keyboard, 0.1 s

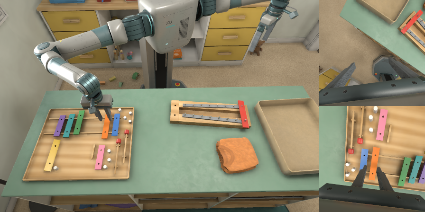R -283 798 482, 1 100 0, -100 1 -1, 38. L 531 631 848, 0 100 0, -73 0 -68, 128. Base. Camera 1658, -1 82 57, 100 1 0

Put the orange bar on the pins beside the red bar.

R> a1 f5
